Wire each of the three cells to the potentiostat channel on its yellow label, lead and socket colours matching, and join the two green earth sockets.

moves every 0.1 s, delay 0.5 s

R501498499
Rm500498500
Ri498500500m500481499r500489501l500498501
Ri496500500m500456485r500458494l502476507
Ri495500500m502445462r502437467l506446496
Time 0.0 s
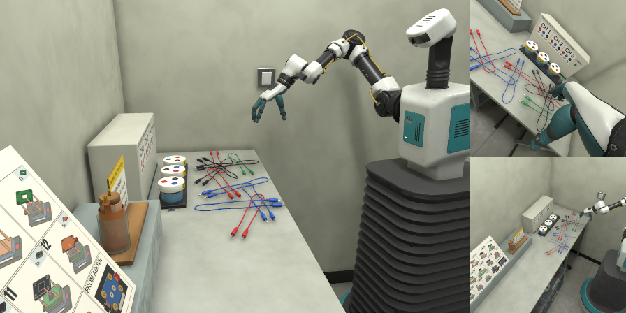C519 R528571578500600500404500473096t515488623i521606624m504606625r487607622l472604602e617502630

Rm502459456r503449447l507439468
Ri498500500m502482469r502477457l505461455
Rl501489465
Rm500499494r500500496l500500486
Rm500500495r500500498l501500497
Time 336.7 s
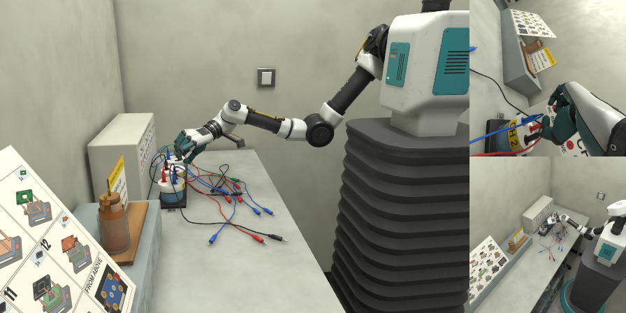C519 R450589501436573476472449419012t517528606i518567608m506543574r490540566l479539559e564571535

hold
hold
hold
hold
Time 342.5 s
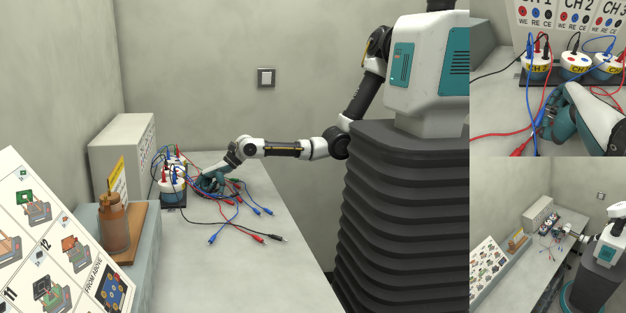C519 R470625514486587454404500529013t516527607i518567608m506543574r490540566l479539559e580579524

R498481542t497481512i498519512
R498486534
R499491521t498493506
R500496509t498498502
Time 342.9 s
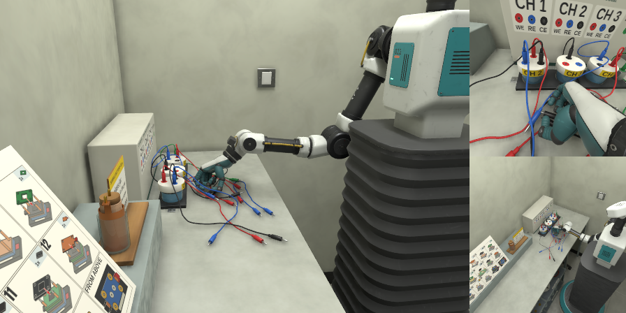C519 R470619520486587454404500529013t517527607i518567608m506543575r490540566l479539559e580579531

R501498503t500499501
Rt502500500
Rt502500500
hold
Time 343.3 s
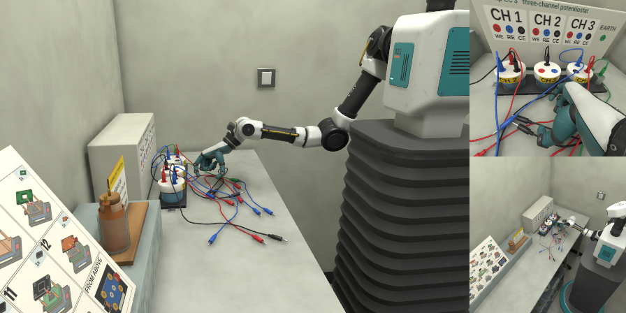C519 R469613535486587453404500529041t515509617i515586619m506543575r490540566l479539559e579576542

hold
R497504492500499500500
R493510485
R492512482500498501500
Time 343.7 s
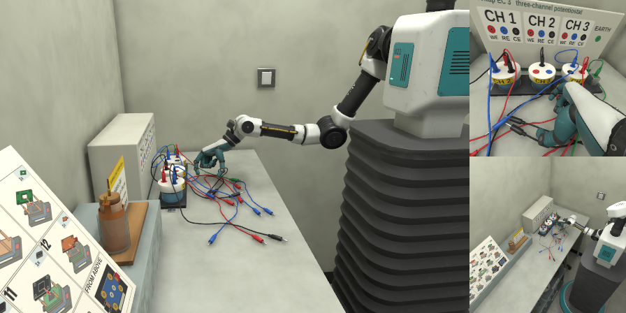C519 R469613537486587453404500529043t515507619i515587620m506543575r490540566l479539559e579575544

R493511484
R495512488501499500500
R497512491
R499511495
R501507497
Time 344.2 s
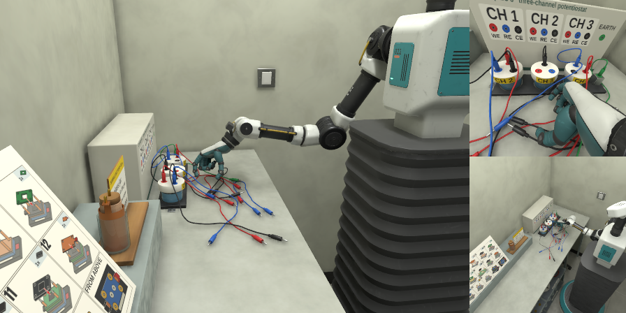C519 R467615535487587453404500528043t515507619i515587620m506543575r490540566l479539559e578575541

R506503498
R512501496
R515500495
R516500494t498498500
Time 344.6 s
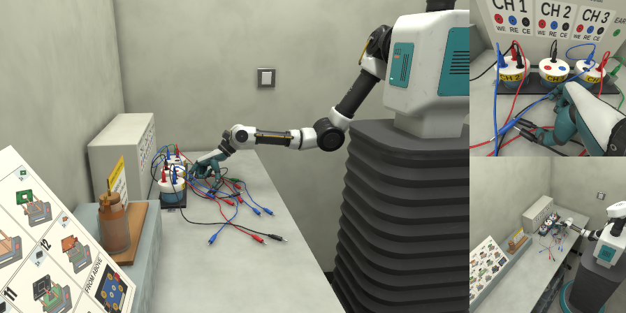C519 R465621530488588453403500526043t515507619i515587620m506543575r490540566l479539559e575575536

R512500489
R508500483
R506500480t498497500
R506501480
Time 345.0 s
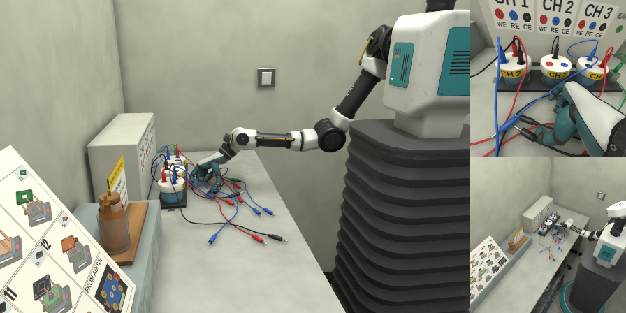C519 R467623528487587453403500526042t517508619i515587620m506543575r490540566l479539559e578577535

R510501485t498498500
R514501491t499501498i499497496
R512502495t500504499i500496500m500500499
R505503497t501511499i501489499m500500497r500500498l500500498
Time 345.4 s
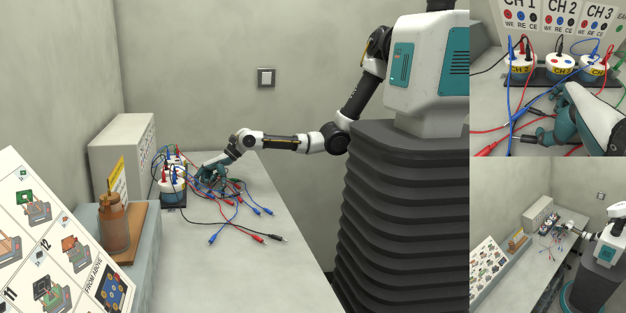C519 R471623525487588453404500526042t515508619i515587620m506543575r490540566l479539559e581578533

R498504498t501521496i502479496r500500497l501500497
R494506498t502532491i504469489m500500497r500500497
R491507499t502530490i504473489m500500497r500500497l501501497
R491506499t501519488i503485488m500500497r500500497
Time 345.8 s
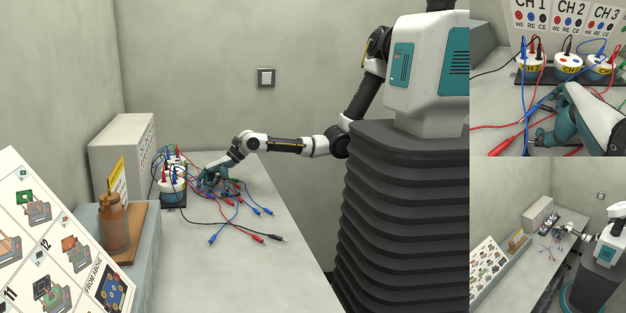C519 R474623519487588453404500526042t515507619i515586619m506543575r490540566l479539559e584580529

R493505500t498480495i497521496m500500502r500500502l500500502
R495505499500500500500t497476494i497524495m500499504r500500502l500500502
R497503500t497475496i497525497
Rt498483497i499506500m500501502r500500502l500500502
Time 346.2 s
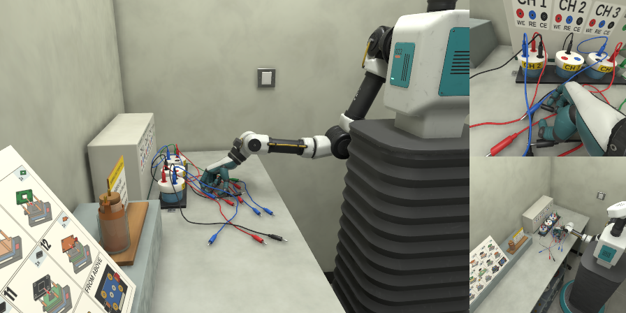C519 R474624518487587453403500526010t518528614i517564614m506543572r490540564l479539557e583580529

R502502499i500497502m500501501
Rt498499498i501492503
Rt499505498
Rt499506499i501495500
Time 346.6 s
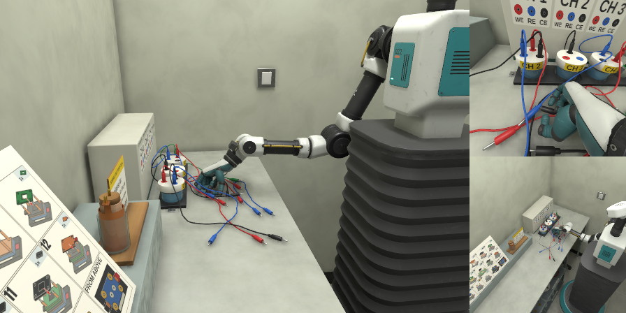C519 R470626518487587453403500526018t518524606i517572607m506543572r490540564l479539557e580579528

Rt499505499i500495500
Rt499505500i500495500
Ri500495500
Rt499504500i500495500
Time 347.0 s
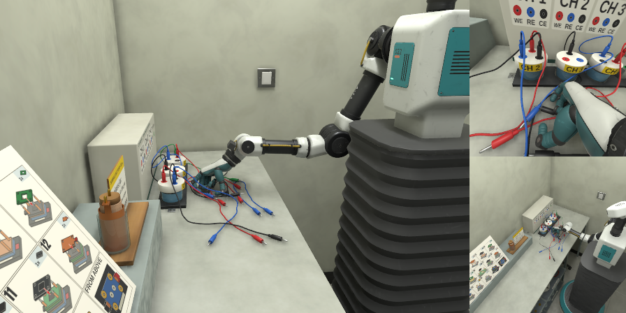C519 R469626518487587453403500526032t518513608i516577607m506544574r490540566l479539559e579578528

Ri500495500
Rt499504500i500496500
Rt500504500i501496500
Rt500505500i501496500
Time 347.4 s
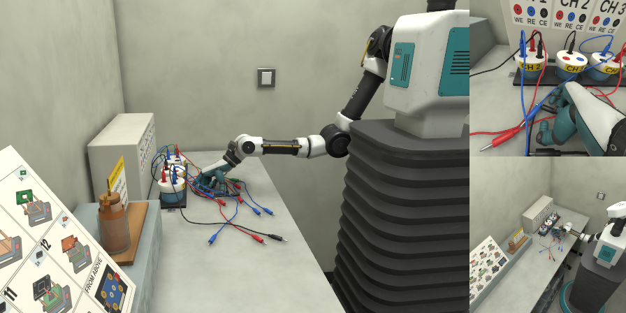C519 R470626518487587453403500526022t518520606i517569607m506544574r490540566l479539559e579578528

Rt500505500i501496500
Rt499505500i500496500
Ri499501500
Rt499504500
